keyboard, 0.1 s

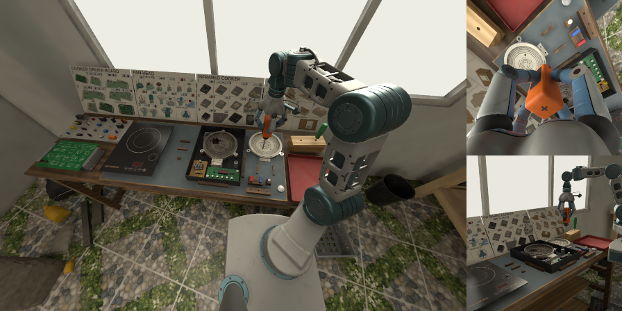R 156 493 507, 0 100 -1, -100 0 0, 35, tips 0 -28 156, 28 0 157, 0 26 158, -26 0 157. Base. Head 3 55. Camera 761, 0 82 57, 100 0 0

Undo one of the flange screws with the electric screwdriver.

> a25 f1 x15
